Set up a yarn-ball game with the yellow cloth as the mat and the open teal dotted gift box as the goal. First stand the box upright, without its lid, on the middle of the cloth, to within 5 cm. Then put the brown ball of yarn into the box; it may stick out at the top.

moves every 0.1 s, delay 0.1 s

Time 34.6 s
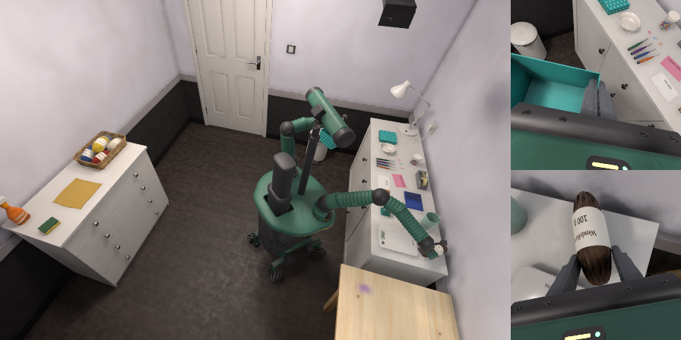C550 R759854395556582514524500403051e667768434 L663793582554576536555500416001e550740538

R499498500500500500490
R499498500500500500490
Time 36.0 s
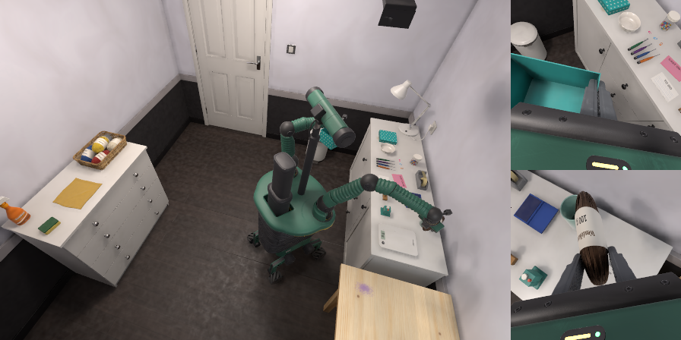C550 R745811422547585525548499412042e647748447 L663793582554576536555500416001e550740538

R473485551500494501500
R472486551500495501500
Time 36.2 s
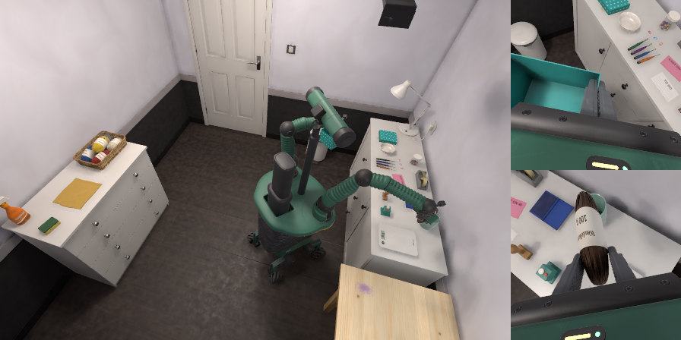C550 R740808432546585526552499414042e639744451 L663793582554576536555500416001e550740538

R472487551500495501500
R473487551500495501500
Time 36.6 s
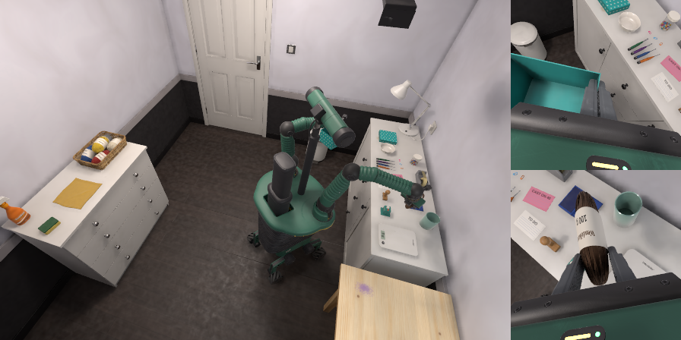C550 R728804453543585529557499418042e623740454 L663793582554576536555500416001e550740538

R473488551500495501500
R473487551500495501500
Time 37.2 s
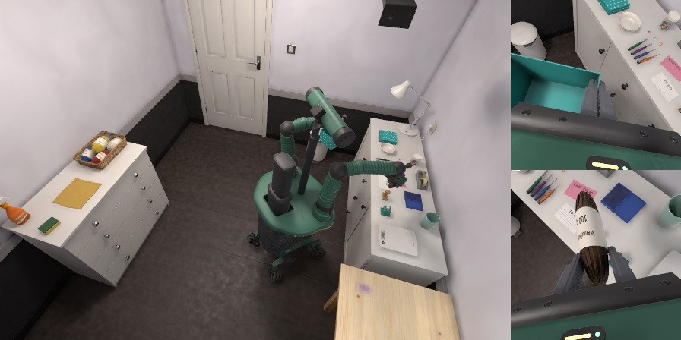C550 R711797486539586532564499423042e607739453 L663793582554576536555500416001e550740538

R477489541
R483491531501497500500
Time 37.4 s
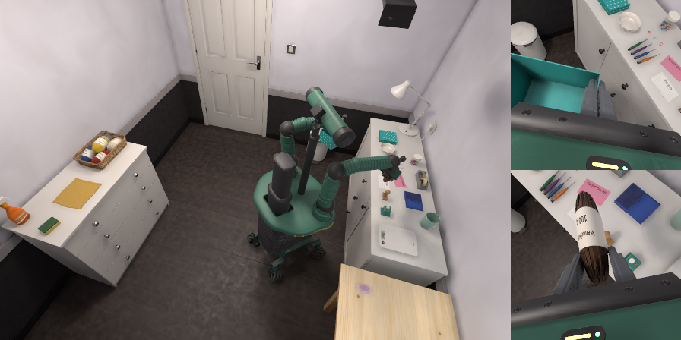C550 R706795495537587532566499425042e605739453 L663794582554576536555500416001e550740538

R489494520
R495497508
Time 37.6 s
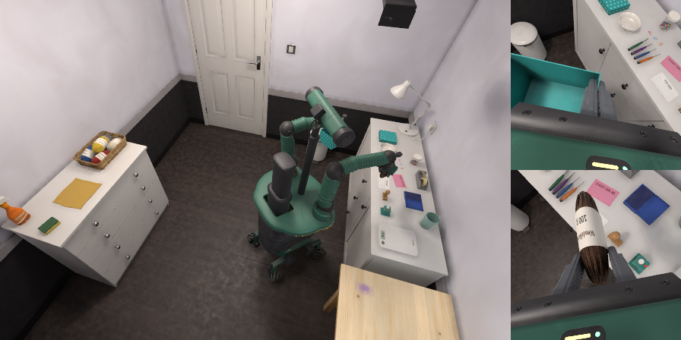C550 R704794499537587534568500426042e604739453 L662794582554576536555500416001e550740538

hold
hold
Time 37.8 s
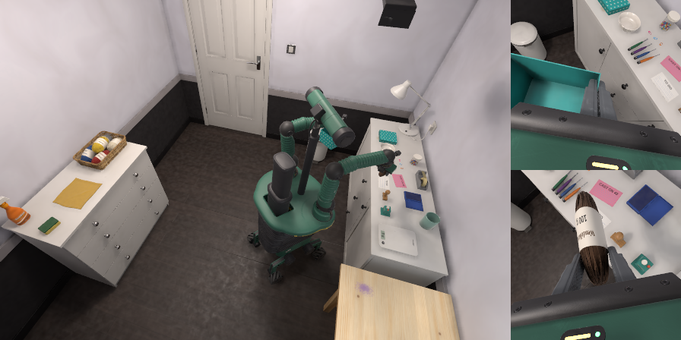C550 R704794500537587534568500426042e604739453 L663794582554576536555500416001e550740538

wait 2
R499498499
hold
R499499499
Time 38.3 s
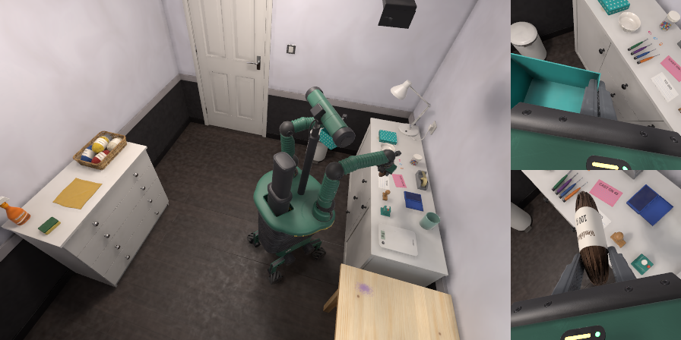C550 R704794500537587534568500426042e604739453 L663794582554576536555500416001e550740538

hold
R499498499
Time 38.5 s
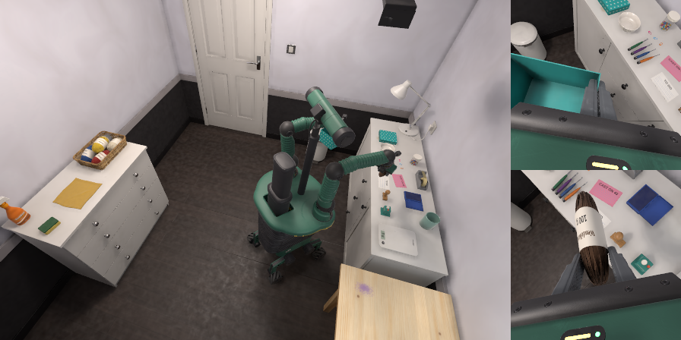C550 R704794500537587534568500426042e604739453 L663794582554576536555500416001e550740538

hold
B499503504
B496508512
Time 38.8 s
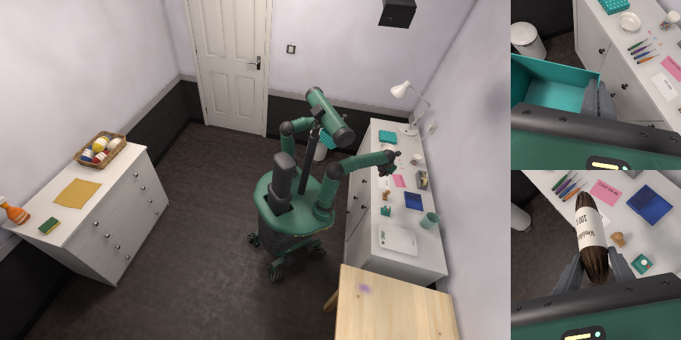C550 R704794500537587534568500427042e604739453 L662793582554576536555500416001e550740538

B493513520
B490518528
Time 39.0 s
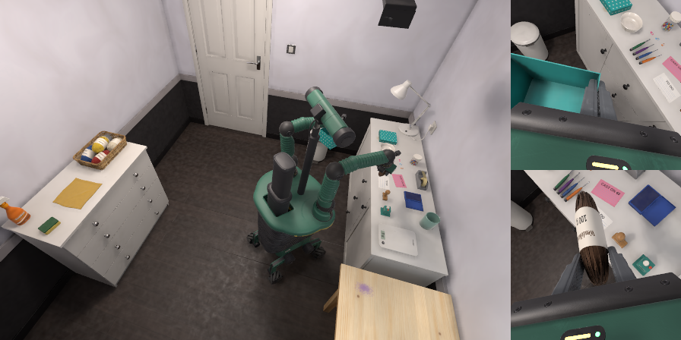C550 R702794503535587535570501428042e603739456 L659794585553577537557501418001e546740539

B487524536
B484529543
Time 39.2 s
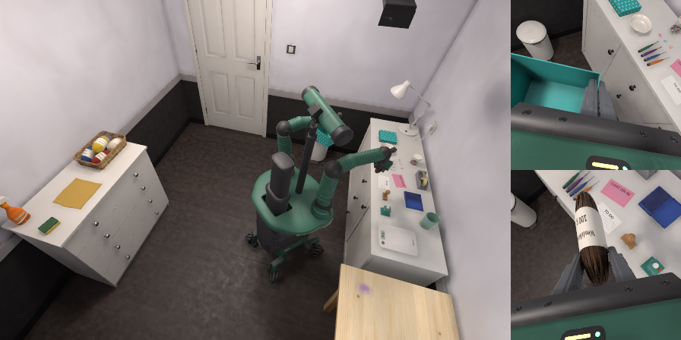C550 R697794513534587537573501432042e600739461 L650793592551576540561501421001e538740540

B482533550
B480536556
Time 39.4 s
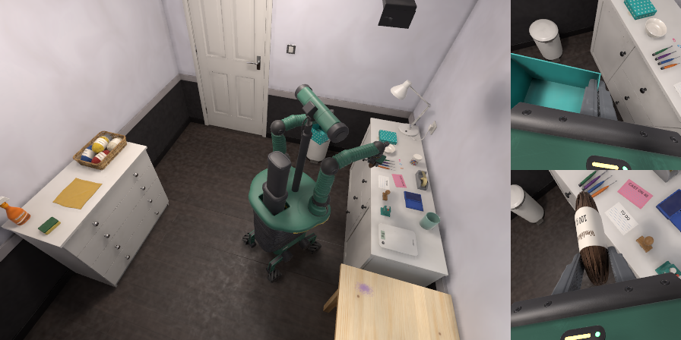C550 R688794526531587539578501437042e595739468 L636794602548576543566500425001e527740542

B477539562
B475543567
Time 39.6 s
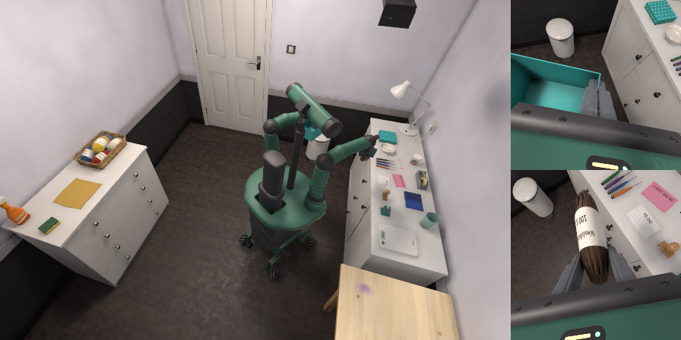C550 R677794542528587542583500444042e589739475 L617794613544576547573500432001e514740543

B473546571
B472548574
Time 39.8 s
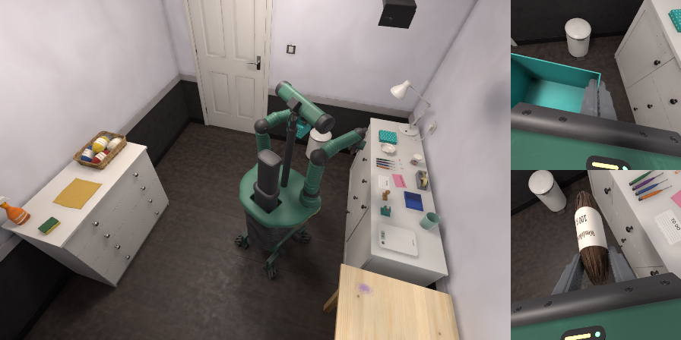C550 R661794559523587544589500454042e581739483 L594794622539576552580500440001e499740542

B471549577
B470551579
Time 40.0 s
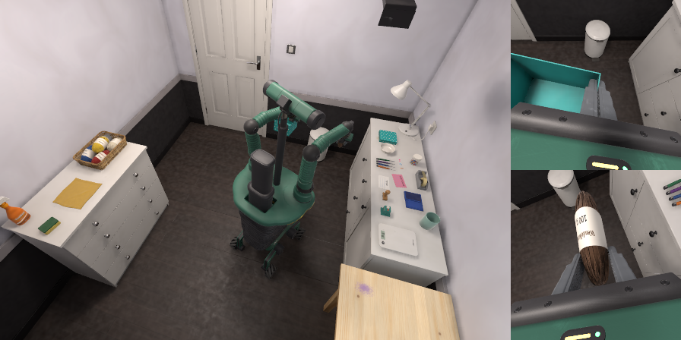C550 R642794576518587547593500464042e571739491 L568794631532576556586500450001e483740540

B469551580
B469551580
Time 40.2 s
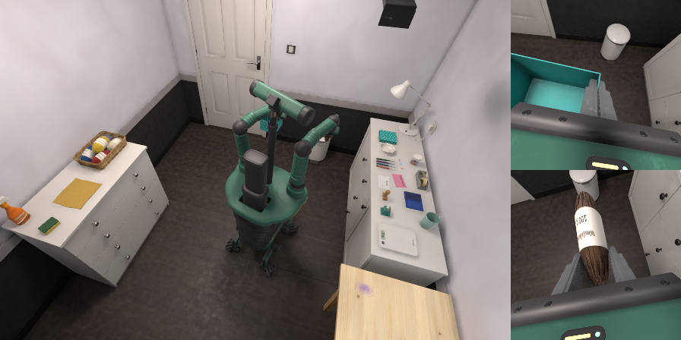C550 R620794590512587548597500476042e559739498 L539794636525577559592500461001e466740535

B470550579
B471550577
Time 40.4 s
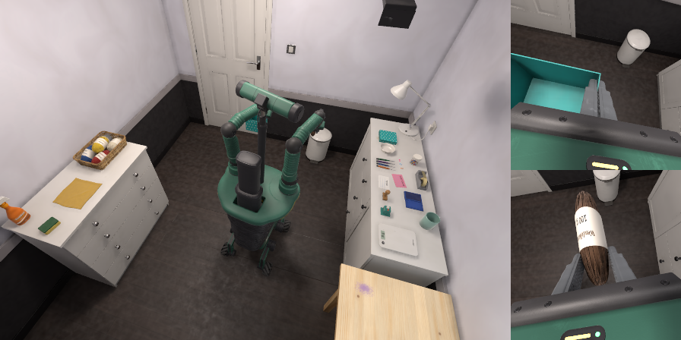C550 R595794602506587550599500489042e548739503 L510794638518576562596500473001e451740528

B472548575
B473546571
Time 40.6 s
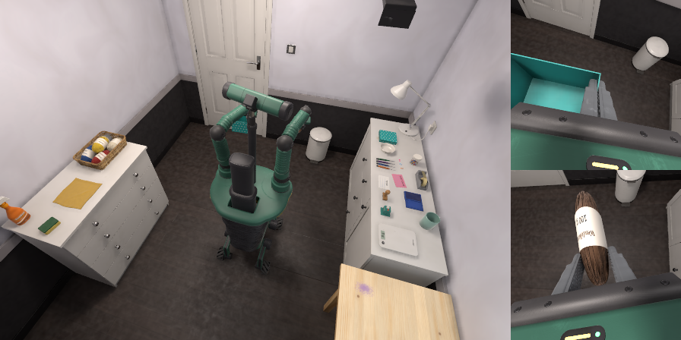C550 R571794611500587550600500501042e536739507 L482794636510576564599500484001e436740520

B475543567
B477540562
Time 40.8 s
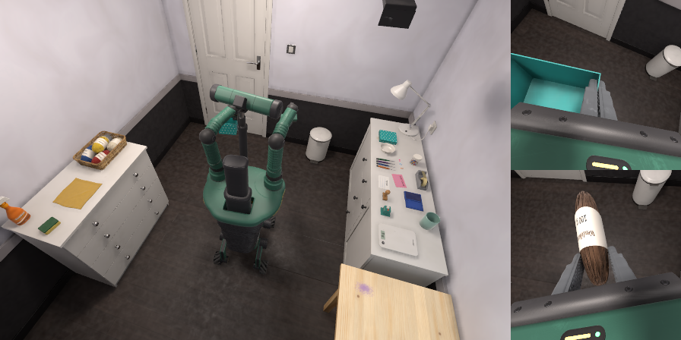C550 R548794616494587550599500512042e525739508 L457794631503576564600500495001e425740512

B479536556
B481533550
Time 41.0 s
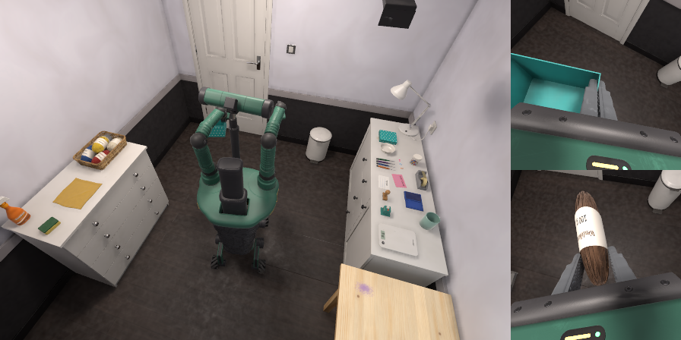C550 R528794618490587549598500521042e516739509 L435794625497576564600500505001e415740503

B484528544
B487523536
